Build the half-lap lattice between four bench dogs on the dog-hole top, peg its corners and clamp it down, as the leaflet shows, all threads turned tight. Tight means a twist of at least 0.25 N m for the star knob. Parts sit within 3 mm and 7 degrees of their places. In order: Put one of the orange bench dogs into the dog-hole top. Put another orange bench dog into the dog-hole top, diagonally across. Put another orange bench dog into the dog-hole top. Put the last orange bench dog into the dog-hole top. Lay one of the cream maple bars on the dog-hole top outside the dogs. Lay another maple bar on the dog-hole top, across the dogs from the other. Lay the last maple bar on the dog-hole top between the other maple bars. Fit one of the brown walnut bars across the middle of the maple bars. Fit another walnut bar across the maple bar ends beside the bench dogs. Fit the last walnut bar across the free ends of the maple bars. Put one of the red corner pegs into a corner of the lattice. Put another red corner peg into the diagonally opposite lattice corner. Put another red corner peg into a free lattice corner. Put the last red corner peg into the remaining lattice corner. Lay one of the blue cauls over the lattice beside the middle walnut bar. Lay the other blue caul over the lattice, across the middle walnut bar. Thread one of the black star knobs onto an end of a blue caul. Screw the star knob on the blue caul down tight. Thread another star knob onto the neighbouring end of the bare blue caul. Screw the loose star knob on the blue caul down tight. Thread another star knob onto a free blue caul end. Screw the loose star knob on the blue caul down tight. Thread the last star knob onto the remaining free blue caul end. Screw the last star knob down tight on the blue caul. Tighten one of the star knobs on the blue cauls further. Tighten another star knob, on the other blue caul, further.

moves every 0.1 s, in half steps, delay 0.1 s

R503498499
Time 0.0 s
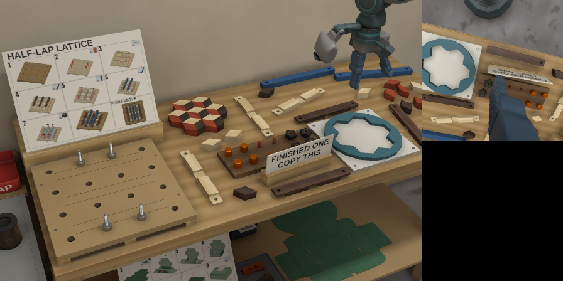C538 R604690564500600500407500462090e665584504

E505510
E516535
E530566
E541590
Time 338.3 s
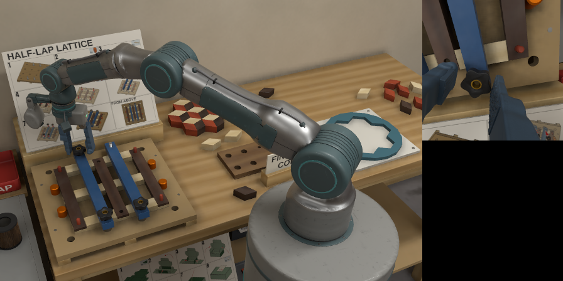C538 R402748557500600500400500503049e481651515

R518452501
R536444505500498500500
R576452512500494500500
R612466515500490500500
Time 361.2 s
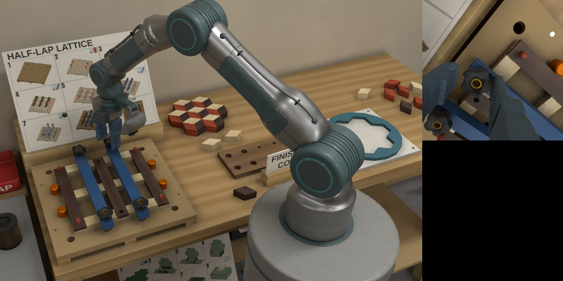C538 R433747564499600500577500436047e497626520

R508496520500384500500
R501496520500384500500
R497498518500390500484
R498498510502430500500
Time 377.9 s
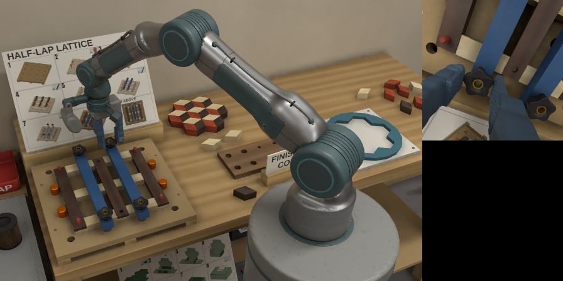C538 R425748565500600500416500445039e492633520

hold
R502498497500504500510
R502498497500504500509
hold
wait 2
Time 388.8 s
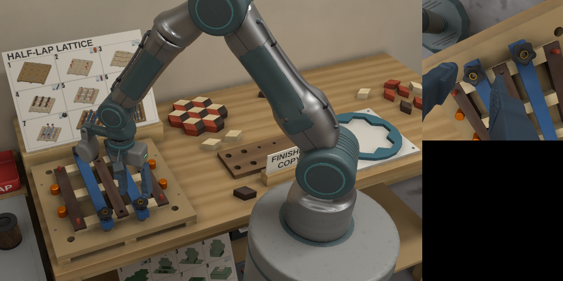C538 R450735501500600500402500520048e509597485

R472494469500424500500
R473498469498424500500
R472500471498424500500
R472504472500424500500
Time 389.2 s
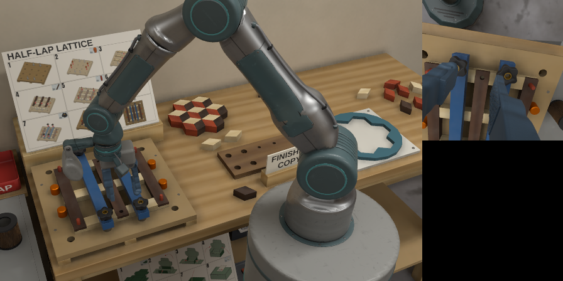C538 R444734495500600500407500463048e506598482

R473508471499426502500
R477514474499434502500
R482522478500444500500
R488524487500464500500
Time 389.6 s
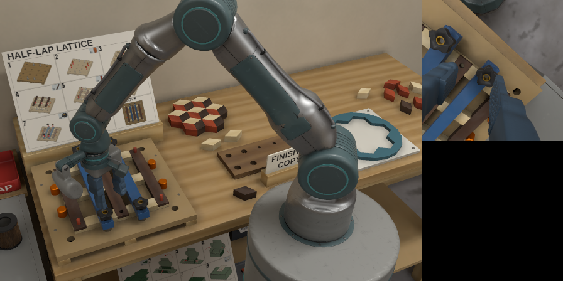C538 R438736489500600500439500420048e501602479

R496524493500482500500
R501512497
R503502496499498503500
hold
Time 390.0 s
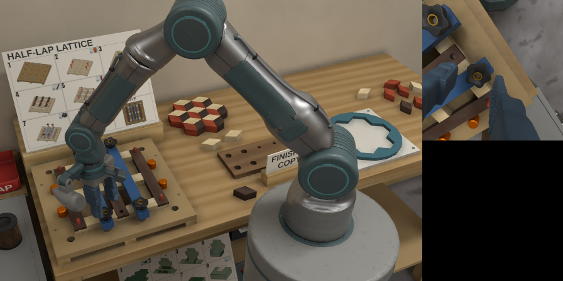C538 R436741487501600500455501411048e497605479

R504498498500500500500
R503498501
hold
hold
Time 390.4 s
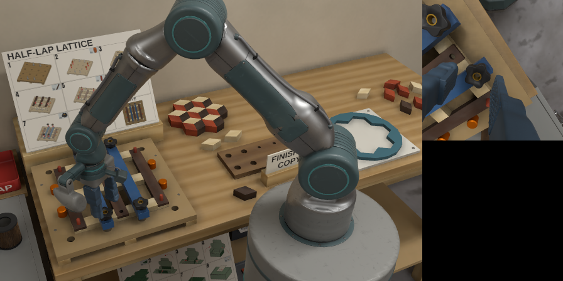C538 R436742487500600500455500411048e497605479

hold
R504506498
R504518500
R503524501500502500500
R504522503
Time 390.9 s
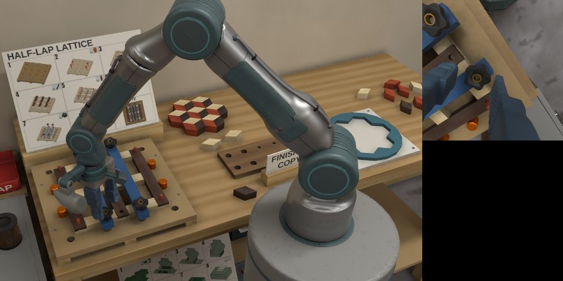C538 R436743487500600500455500411048e496606479

R505516502
R506510504
hold
hold
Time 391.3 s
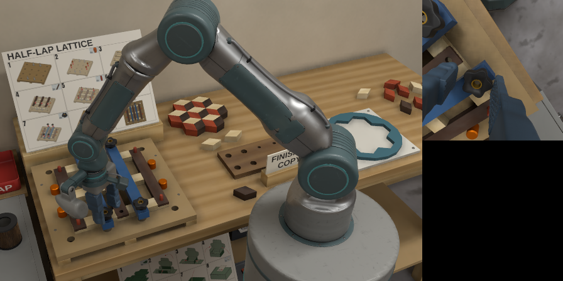C538 R436748488500600500454500411048e494609480

R503498501501500502460
R503498501501500502460
R503496501500500500460
R503496501500500500490
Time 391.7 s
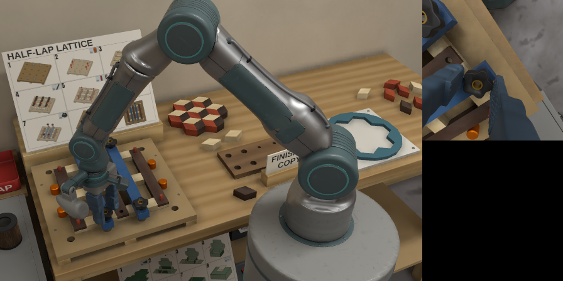C538 R436748488500600500454500411040e494608480

R502496499500500500490
R502496499500500500490
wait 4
R499496503500526500500
R496496506500554500500
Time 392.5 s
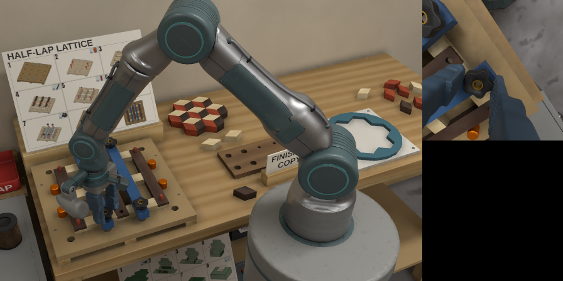C538 R436748488500600500453500412039e494609480

R495496508501568502500
R496496508501568502500
R497496509501566501500
R498496509500564500500
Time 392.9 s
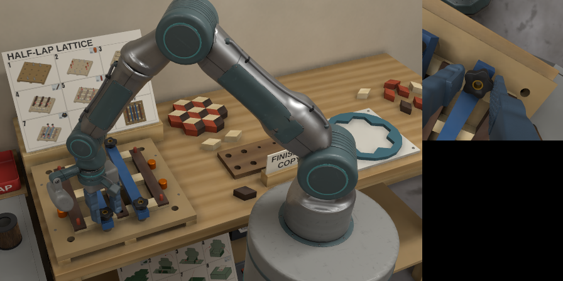C538 R434748490500600500417500444039e494609481

R500496512500564500500
R501496512502562501500
R504496508502546501500
R503498505500530498500
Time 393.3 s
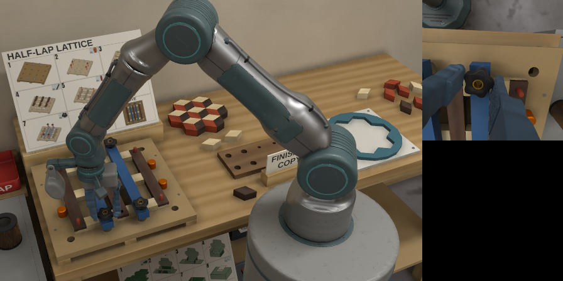C538 R433748492499600500401499486038e493610482

R504498502500524498500
R504498504500522500500
R504498504500522500500
R504498504500522500504
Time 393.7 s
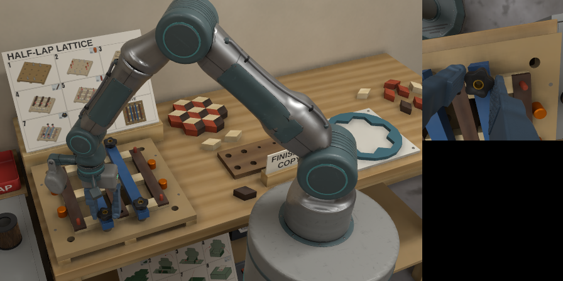C538 R433748493500600500400500500038e493610482

R504498504500522500500
R504498504500522500500
R504498504502524500500
R502498500500498500500
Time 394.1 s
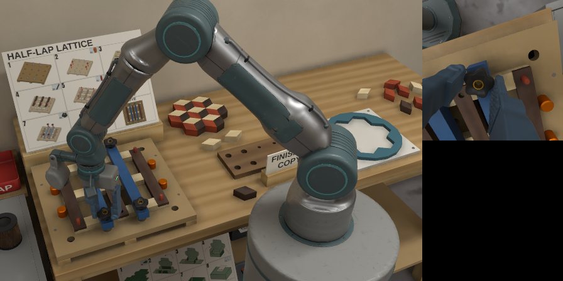C538 R434748493499600499401500517038e493610483

hold
hold
hold
hold
R504498501500518500500
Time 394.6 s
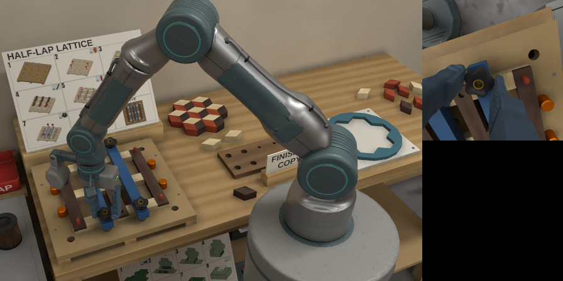C538 R434748493499600499401500515038e493610483

R505498505502536500500
R505498507502542500500
R505498505500536500500
R505498502500524500500
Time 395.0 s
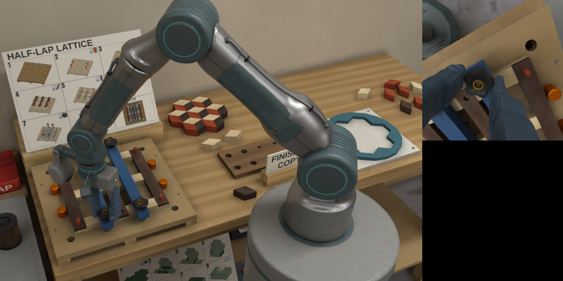C538 R434748494500600500406500533038e493610483

hold
hold
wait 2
R504498500500502500510
R504498500500502500509
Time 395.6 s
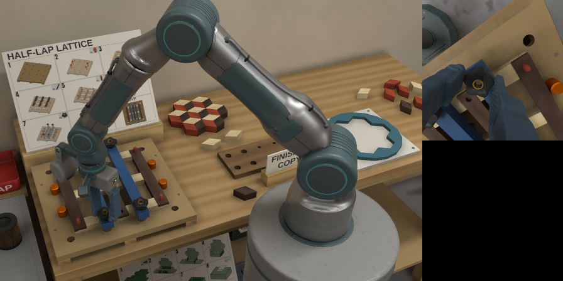C538 R434748495499600500409500542039e494610483

hold
hold
R504496498
R502496499
R500496500
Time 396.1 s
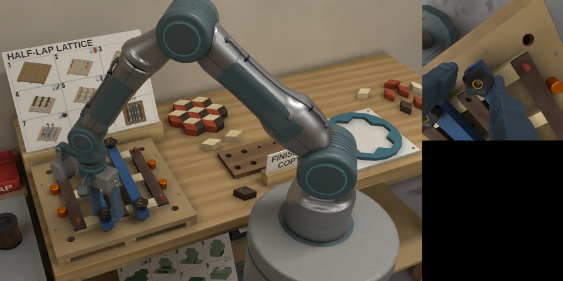C538 R434748495500600500410500543048e494610483

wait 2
R502498499
hold
R502492499
R502480499
R502462499
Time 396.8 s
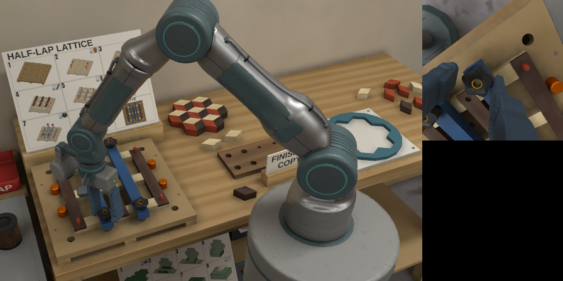C538 R433748495500600500410500543048e494610483

R504444498
R503420501
R504396503
R503380505
